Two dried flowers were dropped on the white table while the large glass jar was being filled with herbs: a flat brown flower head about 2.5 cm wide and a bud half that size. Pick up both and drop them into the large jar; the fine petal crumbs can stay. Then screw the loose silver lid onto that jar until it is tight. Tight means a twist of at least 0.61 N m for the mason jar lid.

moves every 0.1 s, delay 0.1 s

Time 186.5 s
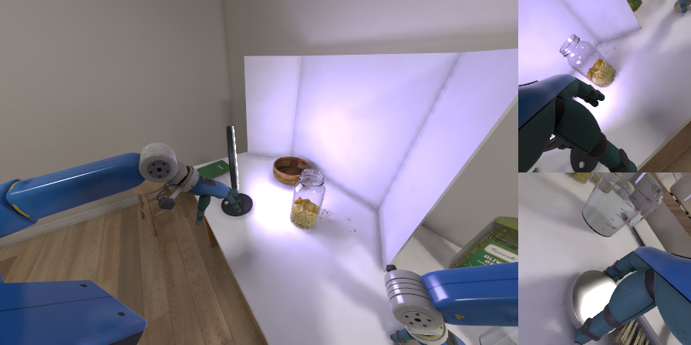C532 R594642280500600500589500455085t515495625i521596627m503593626e623538266 L469596342500600500410500455096t515512623i521394624m504394625e377556289

R500484499
R500473500
R498466502500499500500
R491460509500496500500
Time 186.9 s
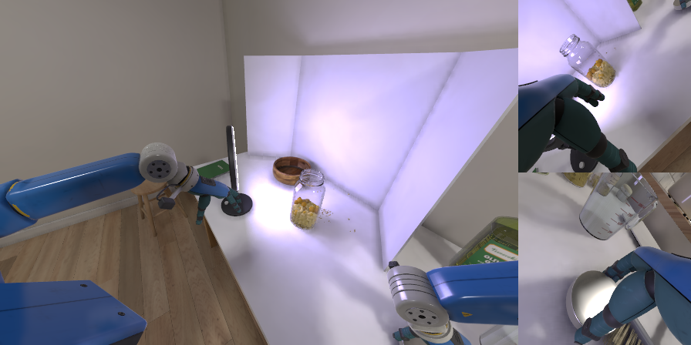C532 R594637280500600500589500455085t515495625i521596627m503593626e624534263 L469596342500600500410500455096t515512623i521394624m504394625e377556289

R482460518500491500500
R473463528500485500500
R468467535500481500500
R465470539500479500500e472481529
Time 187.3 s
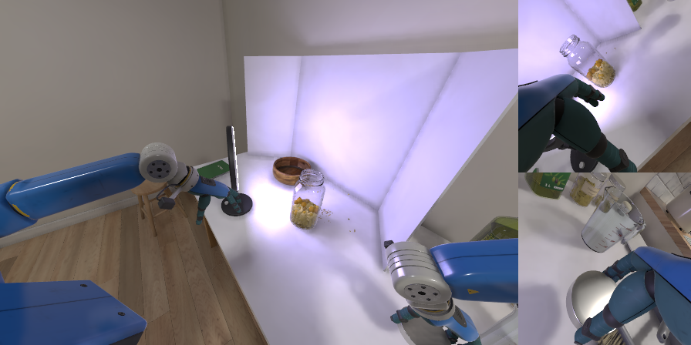C532 R588622287499600500594501465085t515495625i521596627m503593626e621526264 L469596342500600500410500455096t515512623i521394624m504394625e377556289

R464472539500479500500
R464472539500479500500
R464472538500479500500
R465472538500478500500
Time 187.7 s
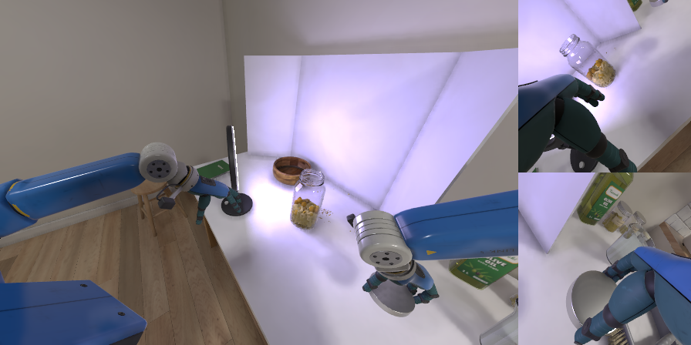C532 R574611302500600500600500493085t515495625i521596627m503593626e611519274 L469596342500600500410500455096t515512623i521394624m504394625e377556289

R465472538500478500500
R465472538501479501500e475486513
R465471539501479501500
R465471538501479501500
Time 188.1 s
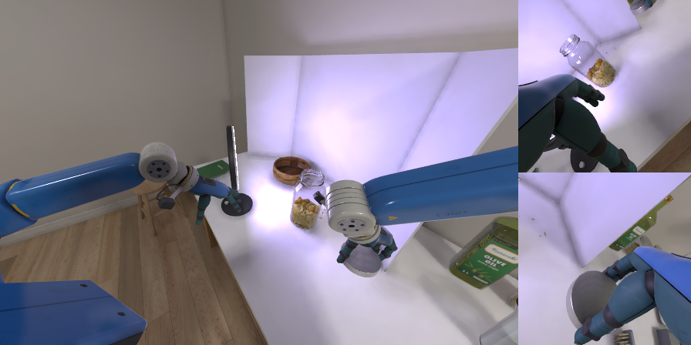C532 R560601317500600499598500522085t515495625i521596627m503593626e601514280 L469596341500600500410500455096t515512623i521394624m504394625e377556289

R465472538501479500500
R465472538501478500500
R465472538501478500500
R466471538500479501500
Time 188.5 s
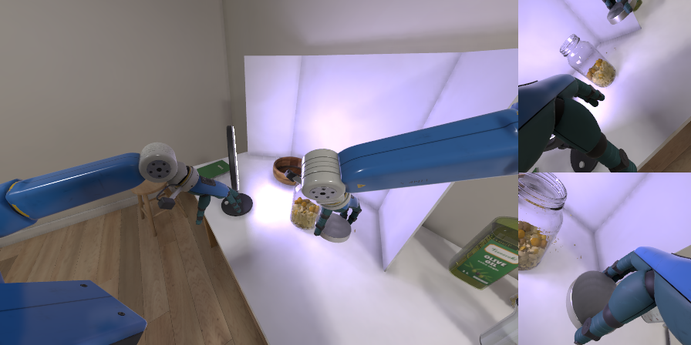C532 R546590332500600500587500548085t515495625i521596627m503593626e592510284 L469596341500600500410500455096t515512623i521394624m504394625e377556289

R465472538500479501500
R467472538501479501500
R469474537501480500500e479498509
R477477535501482500500e483500507
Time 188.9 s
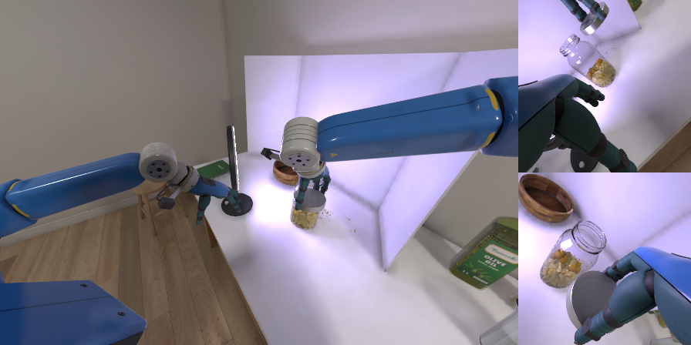C532 R532580347500600499570501571085t515495625i521596627m503593626e584509288 L469596341500600500410500455096t515512623i521394624m504394625e377556289

R486482532501484500500e488503507
R500491526501488501500
R510498519501491501500
R511501509
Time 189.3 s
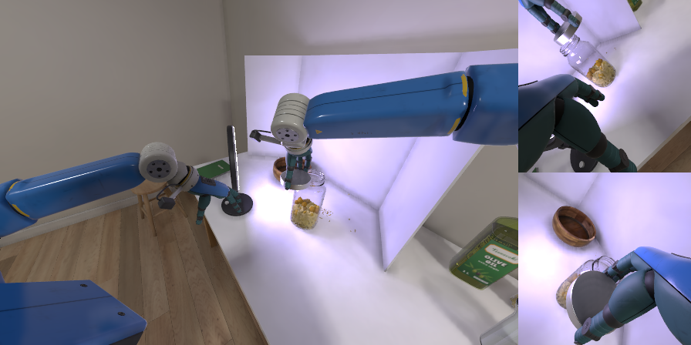C532 R525573360500600499553500585085t515495625i521596627m503593626e580510290 L469596341500600500410500455096t515512623i521394624m504394625e378556289

R506500502501498500500
Rt500536501i498482502m502487499
hold
R500498499500500500500
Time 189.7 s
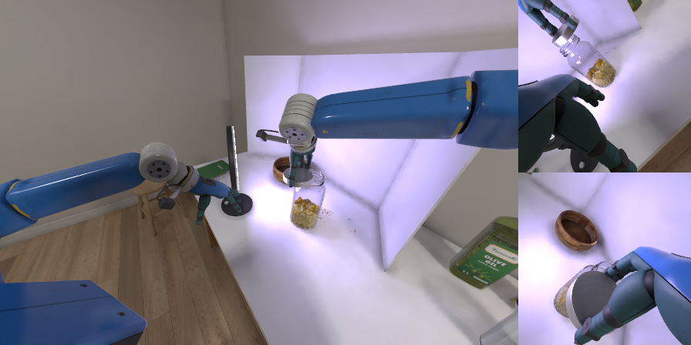C532 R528574363500600500550500587085t515495625i521596627m503593626e582511290 L469596341500600500410500455096t515512623i521394624m504394625e377556289

hold
hold
R501499498
R503499499500499500500
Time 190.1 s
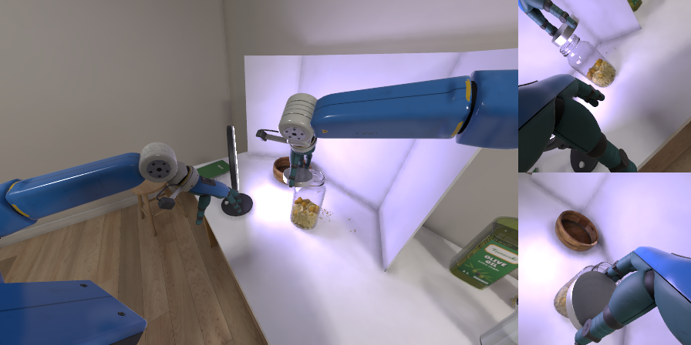C532 R528573363500600500550500587085t514494625i521595627m504593626e582511290 L469596341500600500410500455096t515512623i521394624m504394625e377556289

R509499506500496500500
R516499514500494500500
R521499520500492500500
R523499521500490500500
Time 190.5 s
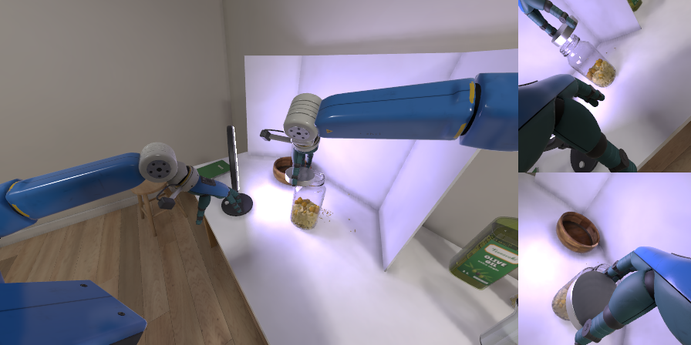C532 R530574365500600500546500589085t514494625i521595627m504593626e584512290 L469596341500600500410500455096t515512623i521394624m504394625e377556289

R524499522500489500500
R524499523501489500500
R523501521501490500500t502537502i498484502
R520504519501492501500
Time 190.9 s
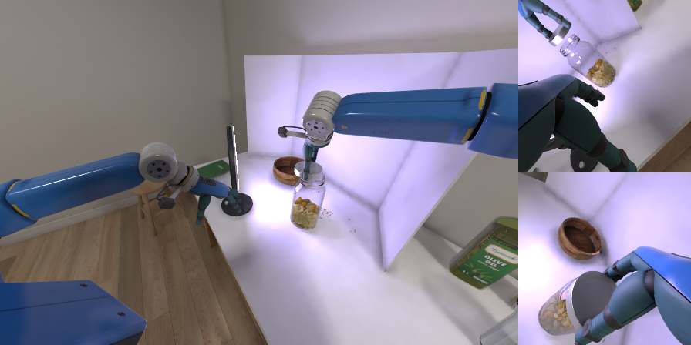C532 R539574375500600499533500594085t514494625i521595627m504593626e589516290 L469596341500600500410500455096t515512623i521394624m504394625e377556289

R515511513500495501500
R509516508
R504518502
R501516499
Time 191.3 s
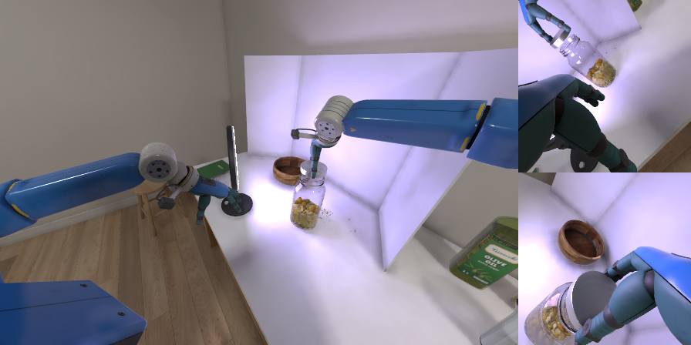C532 R545578381500600499526501597085t514494625i520595627m504593626e591521291 L469596341500600500410500455096t515512623i521394624m504394625e377555289

R500514498
R500511499
R501511498
R501512499499500500500
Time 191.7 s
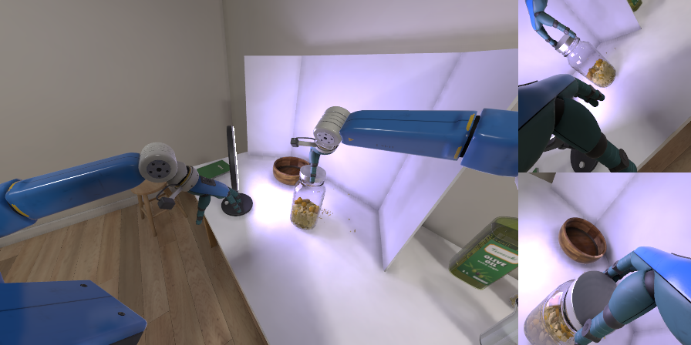C532 R545583382500600501526499597085t514493625i520595627m504592626e591523292 L469596341500600500410500455096t515512623i521394624m504394625e377556289

R502510500
hold
Rt504537501
hold
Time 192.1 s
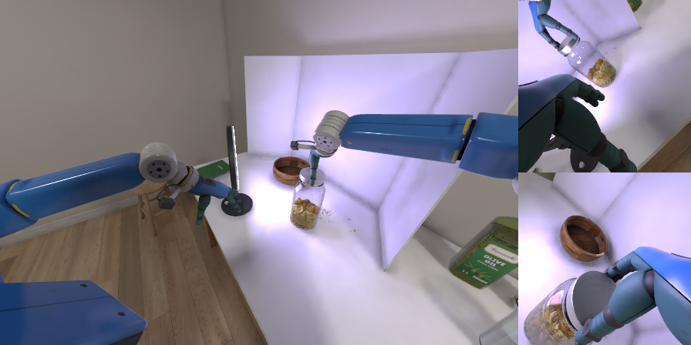C532 R545585381500600500525500597084t514494625i520595627m504593626e591524292 L469596342500600500410500455096t515512623i521394624m504394625e377556289

hold
R500503499500515500500
R501503499500530500500
R501503500500539500500
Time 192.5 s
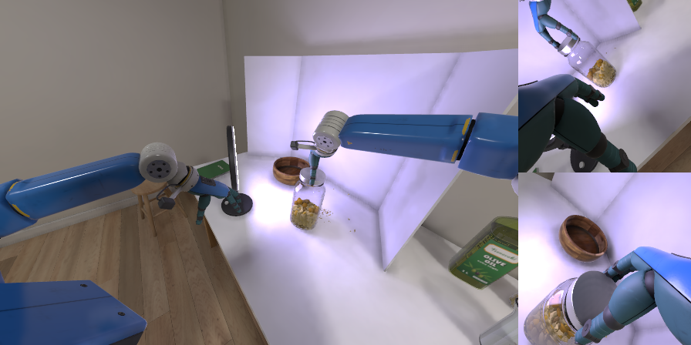C532 R545585381499600500530500595084t515494625i520595627m504593626e590524293 L469596342500600500410500455096t515512623i521394624m504394625e377556289

R501503499500540500500
R501503499500541500500
R501503499499541499500
R501503499499541499500
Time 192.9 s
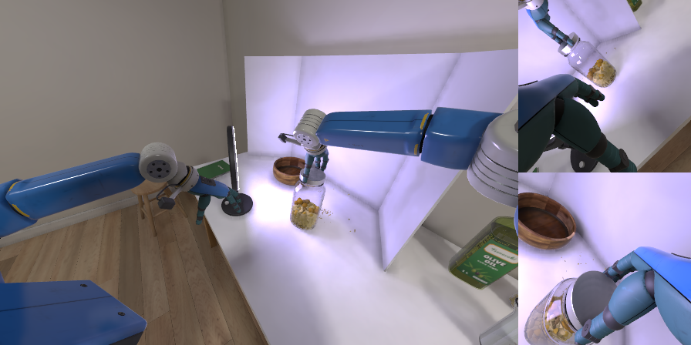C532 R546585382499600500574500568085t515494625i520595627m504593626e579524298 L469596342500600500410500455096t515512623i521394624m504394625e377556289

R502503499500541500500
R502503499500541500500
R502503499500539500500
R502503498499527500500
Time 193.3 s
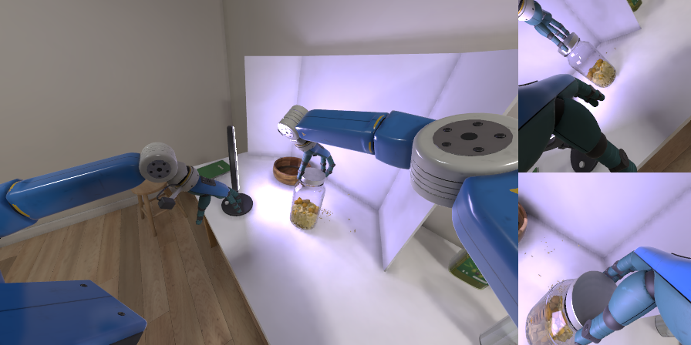C532 R546585382500600500598500521085t515494625i520595627m504593626e563529303 L469596342500600500410500455096t515512623i521394624m504394625e378556289

hold
hold
hold
hold
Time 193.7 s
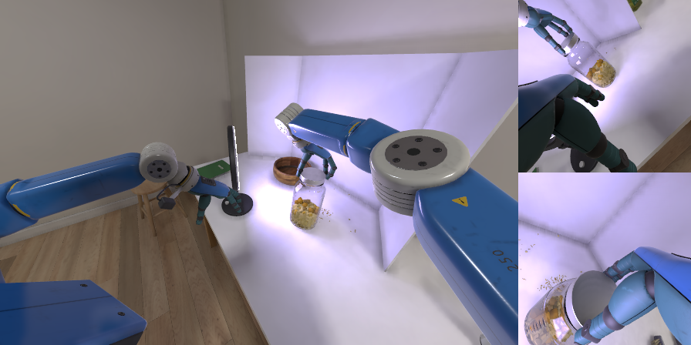C532 R546585381500600500600500498085t515494625i520595627m504593626e554534304 L469596341500600500410500455096t515512623i521394624m504394625e378556289

hold
hold
Rt501532502i499487501m501491499
Rt501523503i499498500m501495499
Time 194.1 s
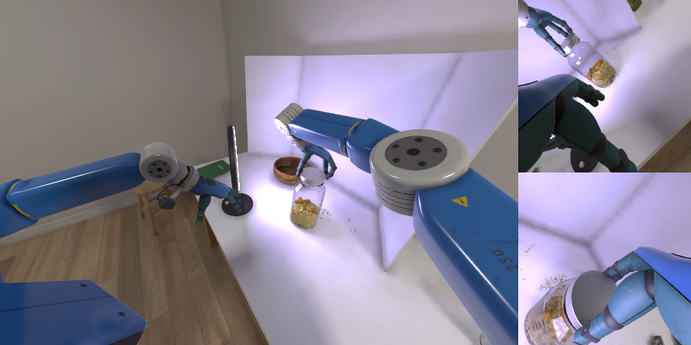C532 R546585381500600500600500498085t516494625i520595627m504593626e554534304 L469596341500600500410500455096t515512623i521394624m504394625e378556289

Rt501502500i500516493m501507497
Rt500481491i501530485m500527490
Rt500472484i501530482m500530488
R502499498t499474485i501521486m499528486
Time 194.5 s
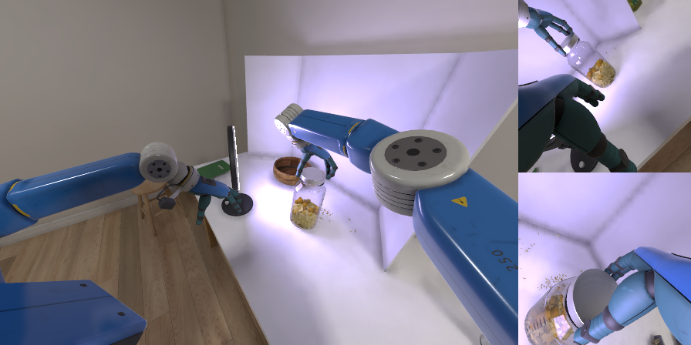C532 R546586381500600500600500498096t516491624i520609622m505602622e554534304 L469596341500600500410500455096t515512623i521394624m504394625e378556289

Rt498485488i500509492
Rt499494494
Rm500502498
Rt500502502i500496504m500496504
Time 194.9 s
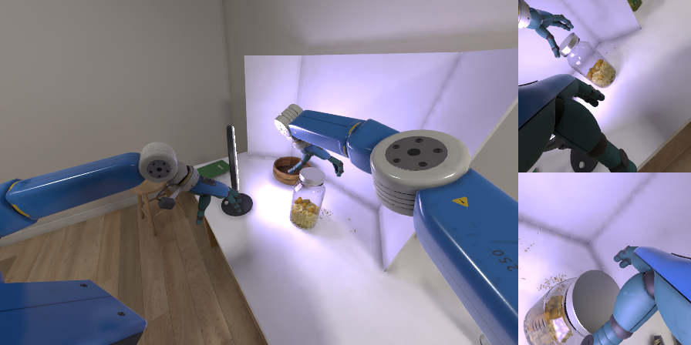C532 R546586381500600500600500498096t515464607i521629608m504630609e554534304 L469596341500600500410500455096t515512623i521394624m504394625e377555289

R500492498504500500500t500505505i500495505
R500484496508500499500i500495504m500495504
R499476492513500499500t500504502m500498500
R499474487516501499500t501500500m500499501
